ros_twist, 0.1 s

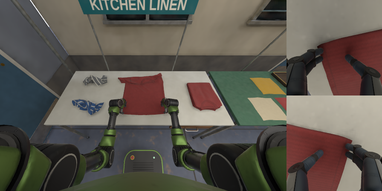R 547 -207 808, 1 -3 -100, -94 -34 0, 56, tips 0 -37 145, 12 36 146, -12 36 147. L 542 197 808, 1 3 -100, 94 -34 0, 55, tips 0 36 145, 12 -36 146, -12 -36 147. Base. Head 0 55. Camera 106 0 1672, 57 0 -82, 0 -100 0

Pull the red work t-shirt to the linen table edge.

right_twist: {linear: {x: 0.003, y: 0.002, z: -0.026}, angular: {x: 0.00, y: 0.00, z: 0.00}}
right_gripper: {position: 0.055}
right_thumb: {thumb_x: 0.000, thumb_y: 0.000, thumb_z: 0.000}
right_index: {index_x: 0.000, index_y: 0.000, index_z: 0.000}
right_middle: {middle_x: 0.000, middle_y: 0.000, middle_z: 0.000}
left_twist: {linear: {x: 0.000, y: -0.007, z: -0.018}, angular: {x: 0.00, y: 0.00, z: 0.00}}
left_gripper: {position: 0.055}
left_thumb: {thumb_x: 0.000, thumb_y: 0.000, thumb_z: 0.000}
left_index: {index_x: 0.000, index_y: 0.000, index_z: 0.000}
left_middle: {middle_x: 0.000, middle_y: 0.000, middle_z: 0.000}
cmd_vel: {linear: {x: 0.000, y: 0.000}, angular: {z: 0.00}}
head: {pan: 0.00, tilt: 0.00}
